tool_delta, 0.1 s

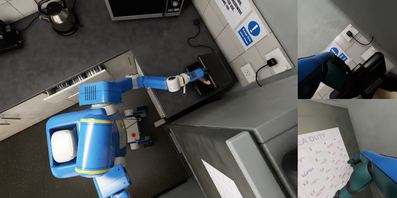R 202 666 -329, 69 47 55, 64 -6 -76, 96, tips 15 -12 123, 21 106 124, 4 106 125. L 330 1092 301, 61 73 31, -65 68 -33, 11, tips 16 -34 124, 21 -59 124, 4 -60 124. Base. Camera 1306, 0 99 13, 100 0 0

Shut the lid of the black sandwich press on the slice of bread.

R500500501500500500500 L499557518512500500489t500492498i500504498m500501499 B500500500
